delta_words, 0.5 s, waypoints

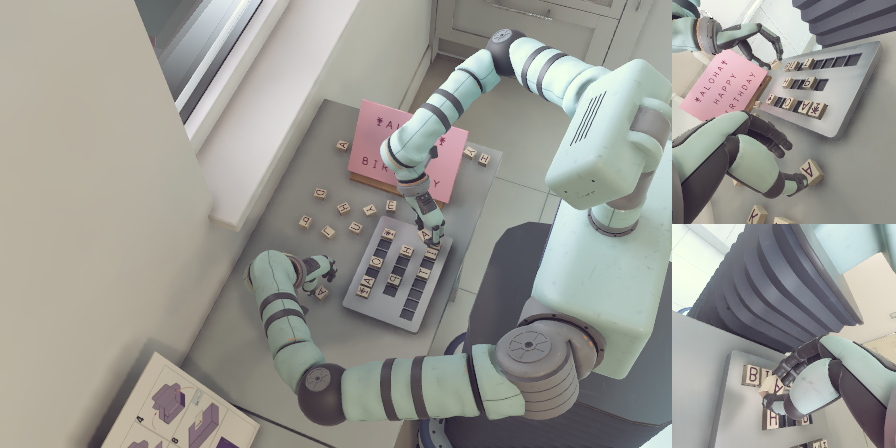R 109 1337 720, -10 99 -6, 54 0 -84, 21, tips 13 22 104, 18 56 106, 4 55 105. L -110 1347 614, 0 100 0, -70 0 -71, 32, tips 13 -17 104, 17 -62 106, 3 -61 105. Base. Camera 1403, -5 87 49, 100 6 0

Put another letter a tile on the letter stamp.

R left 82 down 16 away 3 ccw 33 close 15t500504499i500498499m500498499 L near 1 open 1t500500500i500500500m500500500 B500500500
